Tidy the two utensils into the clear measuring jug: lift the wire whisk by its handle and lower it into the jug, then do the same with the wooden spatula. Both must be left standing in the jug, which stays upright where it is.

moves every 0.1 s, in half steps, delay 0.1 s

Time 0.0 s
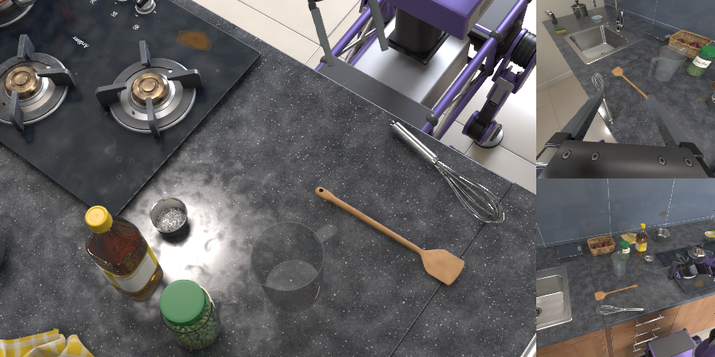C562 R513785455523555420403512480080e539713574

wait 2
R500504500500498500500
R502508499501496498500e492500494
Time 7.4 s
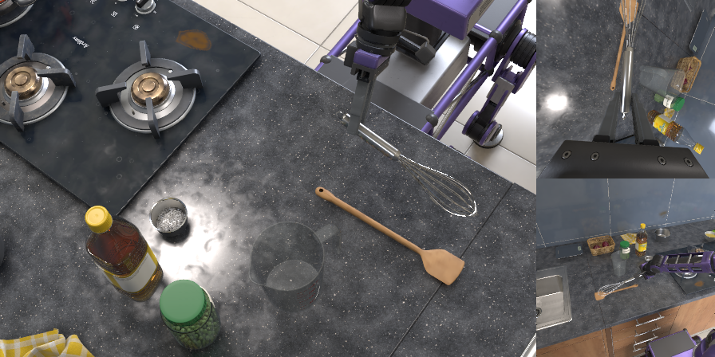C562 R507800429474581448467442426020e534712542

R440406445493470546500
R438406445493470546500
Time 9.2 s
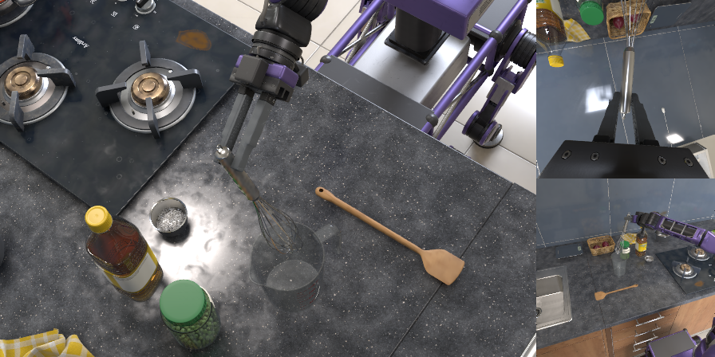C562 R464744382459536416580469448020e502728523

R501518498
R499540496499500498500
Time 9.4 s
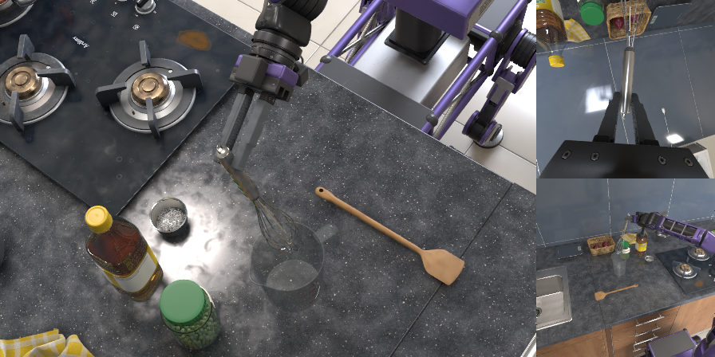C562 R464744382459536416580470448020e502728523

R497560497499498496500e485508500
R493574496500498492500e471518500
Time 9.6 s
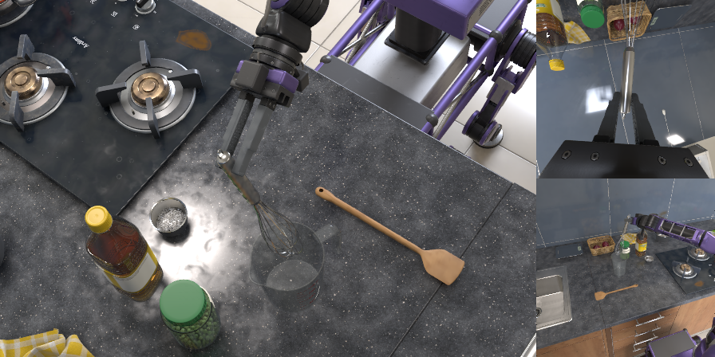C562 R464748382459536416580469448020e502728523

R487582500497500490500e467522501
R490584501497500490500e463526502
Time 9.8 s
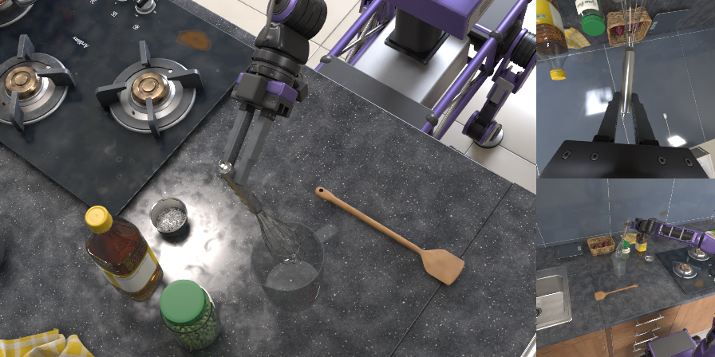C562 R463756381460537416579467448020e499730523

R490584503497500490500e459530504
R488582503497500488500
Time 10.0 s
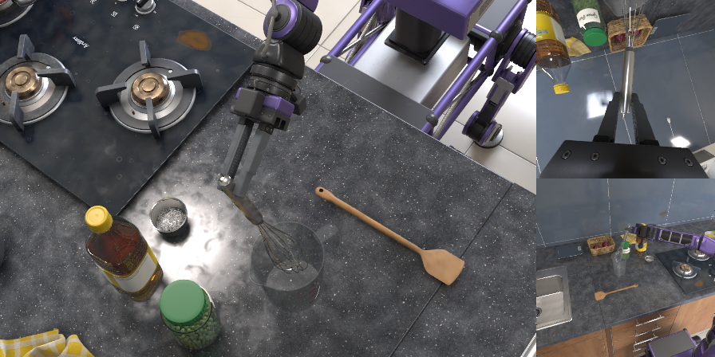C562 R462765382461537415578464449020e496732523

R490572503495500491500
R496560501498500494500
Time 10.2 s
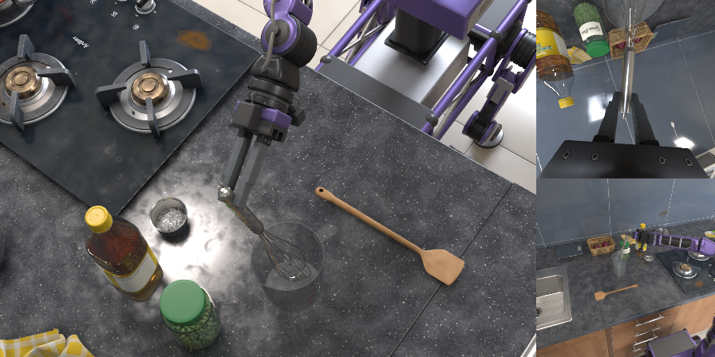C562 R461774382463537415576460449020e491735523

R498550501499500496500
R498542501
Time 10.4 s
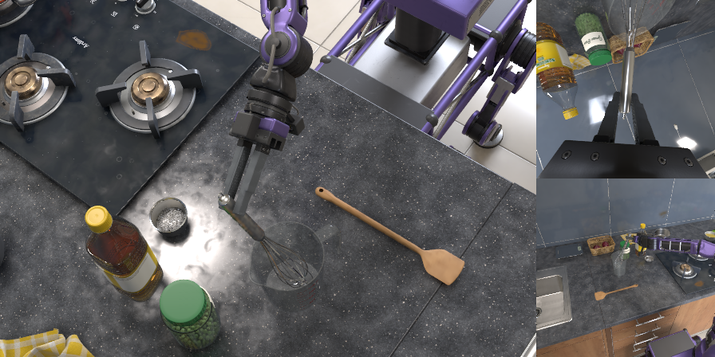C562 R461781382464537414575458450020e488738523

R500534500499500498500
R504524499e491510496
